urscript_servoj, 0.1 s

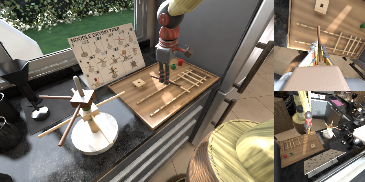R joints -6 -8 32 113 -13 42 -7, 458 2 152, 6 -14 -99, 36 -92 15, 9. Torso joints 258. Camera 115 404 536, 61 -43 -67, -58 -81 -1
servoj([-0.0989, -0.1465, 0.5631, 1.9648, -0.2237, 0.7260, -0.1139])
rq_move(238)
set_torso([0.258])

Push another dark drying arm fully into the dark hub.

servoj([-0.2316, -0.1550, 0.5308, 1.9553, -0.1396, 0.7829, -0.1722])
rq_move(255)
